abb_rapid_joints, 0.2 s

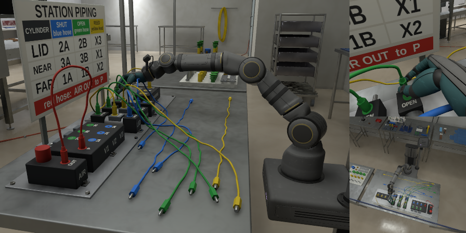R joints 26 42 23 54 23 30 23, 732 -48 89, 46 68 -57, 83 -56 0, 2, tips 11 30 105, 13 50 106, 6 38 53. Torso joints 349. Base. Camera 293 1011 357, 19 -93 -31, -98 -20 0
MoveAbsJ [26.0,42.4,23.4,54.3,22.8,30.2,23.4], vmax, fine, tool0;
g_MoveTo 2.0;
Set_thumb [11.2,29.6,105.1];
Set_index [13.0,50.4,106.0];
Set_middle [5.5,38.0,52.5];
Set_torso [348.8];
Set_base [0.0,0.0,0.0];

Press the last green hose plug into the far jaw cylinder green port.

MoveAbsJ [26.4,42.6,23.9,55.6,23.2,29.1,22.4], vmax, fine, tool0;
g_MoveTo 0.0;
Set_thumb [11.2,42.6,101.0];
Set_index [14.9,38.2,101.9];
Set_middle [5.5,38.1,52.5];
Set_base [0.0,0.2,0.0];
